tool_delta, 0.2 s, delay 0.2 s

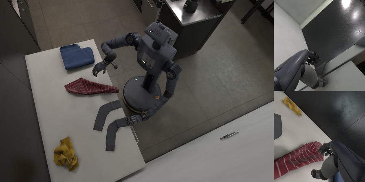R -190 1289 743, -16 99 -7, -82 -17 -55, 61, tips 15 9 124, 21 85 126, 4 85 125, -13 86 122, -28 88 109. L 81 1477 369, -90 18 -39, 17 98 7, 61, tips 15 -10 124, 21 -86 126, 4 -86 125, -12 -86 122, -27 -85 110. Base. Camera 2252, 10 90 42, 99 -11 0

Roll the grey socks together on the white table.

R500500500500500500499t500500500i500500500m500500500r500500500l500500500 L500494498501500500451t503463491i499521497m500513498r500508500l499505499 B500500500
